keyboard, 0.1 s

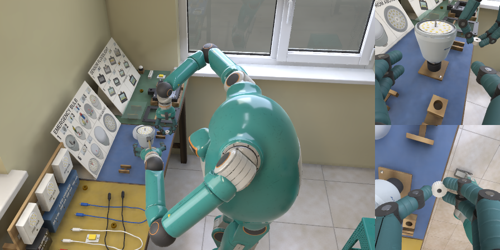R -128 1149 1413, -1 100 -1, 99 1 17, 13, tips 0 -15 144, 12 16 146, -12 14 146. L -200 1118 1273, -19 36 91, 98 2 20, 97, tips 0 58 146, 12 -57 147, -12 -57 147. Base. Camera 1244, -2 62 79, 100 2 0

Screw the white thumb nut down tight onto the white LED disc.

R> a1 r9 q10 x13
